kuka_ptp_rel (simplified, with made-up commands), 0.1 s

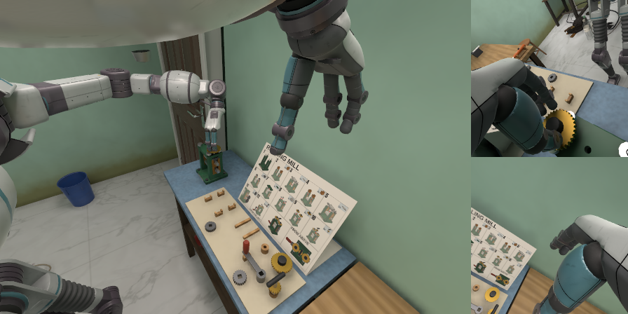R joints 14 120 20 118 -79 60 -140, 580 -379 566, 0 0 -100, 100 0 0, 119, tips 21 -14 152, 30 130 154, 6 130 155. L joints 100 44 -91 80 126 -86 -94, 694 207 217, -2 -3 -100, 58 81 -4, 37, tips 20 -26 154, 34 -83 154, 9 -83 155. Torso joints 527. Camera 310 -566 721, 46 70 -56, 83 -55 -1

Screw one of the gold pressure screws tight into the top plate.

R: PTP_REL {A1 -0.13, A2 0.11, A3 0.07, A4 -0.03, A5 0.02, A6 -0.06, A7 0.04}
L: PTP_REL {A1 0.00, A2 -0.09, A3 0.09, A4 -0.69, A5 0.05, A6 -0.43, A7 -0.43}
L: GRIP(22.9)
L: SET_thumb({thumb_x 0.4, thumb_y -1.9, thumb_z -1.2})
